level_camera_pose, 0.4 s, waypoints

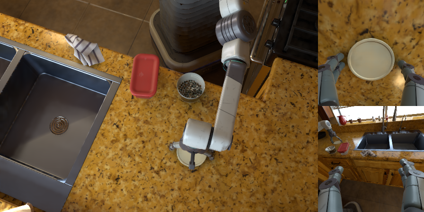R -336 889 1017, -12 46 -88, -98 6 17, 126, tips 0 -75 146, 12 74 147, -12 74 147. L 71 1138 241, 0 100 0, -98 0 18, 124, tips 0 72 145, 12 -70 146, -12 -70 146. Camera 1151, -4 94 34, 100 4 0
R416722504488546412402506517126t500500500i500500500m500500500 L518784310500600500402500518124t500500500i500500500m500500500

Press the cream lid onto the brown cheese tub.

R416722504488545412402506517126 L518785310500600500402500518102t500490501i500512501m500513501
